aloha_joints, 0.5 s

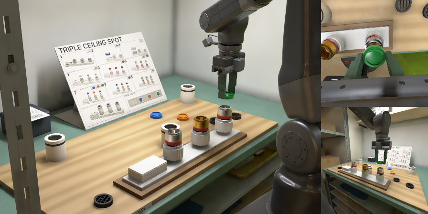R joints 14 20 98 0 62 -20, 427 -162 172, 0 0 -100, 9 -100 0, 44. Torso joints 469. Base. Camera -293 792 574, 68 -64 -36, -68 -73 1
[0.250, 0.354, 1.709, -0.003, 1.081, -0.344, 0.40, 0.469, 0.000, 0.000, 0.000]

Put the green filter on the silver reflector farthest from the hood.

[0.247, 0.398, 1.746, -0.003, 1.000, -0.340, 0.30, 0.469, 0.000, 0.000, 0.000]
